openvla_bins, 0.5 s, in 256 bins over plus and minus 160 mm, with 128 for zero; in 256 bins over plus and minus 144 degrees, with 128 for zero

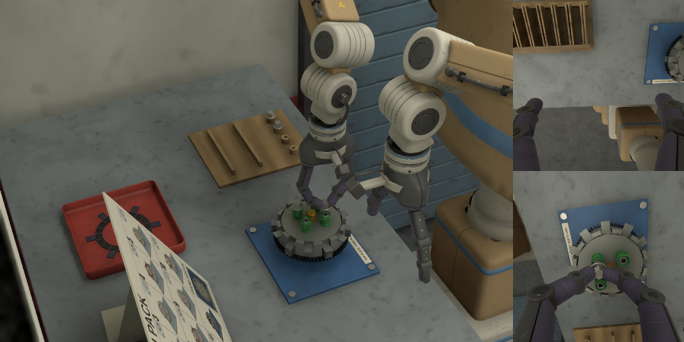R 119 50 1477, 3 77 64, -97 17 -16, 6, tips 0 -11 145, 0 12 146. L 205 99 1243, 3 77 64, -39 -58 71, 126, tips 0 75 146, 0 -74 147. Base. Camera 1128, -3 -77 -64

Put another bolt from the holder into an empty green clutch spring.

128 131 132 128 128 128 0 128 128 128 128 128 128 128 128 128 128 128 128 255 128 128 128 128 128 128 128 128 128
